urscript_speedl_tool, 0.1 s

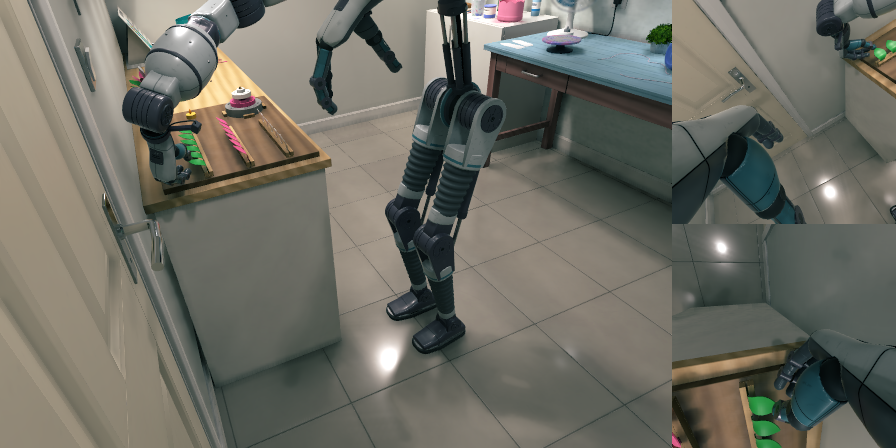R -451 524 1112, 6 46 89, -40 82 -40, 16, tips 22 40 154, 34 76 154, 9 76 155. L 27 250 822, 27 96 12, 87 -30 39, 119, tips 22 14 152, 30 -130 154, 6 -130 154. Base. Camera 1398, -4 56 83, 100 7 0

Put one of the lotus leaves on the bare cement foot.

speedl(in_tool([0.018, -0.016, -0.001, 0.19, -0.01, -0.02]), a=5) # right
rq_move(222) # right
set_thumb([0.000, 0.000, 0.000]) # right
set_index([0.000, 0.000, 0.000]) # right
set_middle([0.000, 0.000, 0.000]) # right
speedl(in_tool([0.000, 0.000, 0.000, 0.00, 0.00, 0.00]), a=5) # left
rq_move(0) # left
set_thumb([0.000, 0.000, 0.000]) # left
set_index([0.000, 0.000, 0.000]) # left
set_middle([0.000, 0.000, 0.000]) # left
set_base([0.000, 0.000, 0.00])
